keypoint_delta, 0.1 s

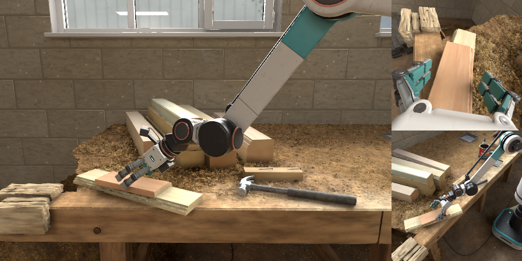R -193 312 807, -70 63 33, 43 1 90, 116. Camera 1167, 0 20 98, 100 0 0

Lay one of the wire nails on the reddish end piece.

R516462504499502495501501504
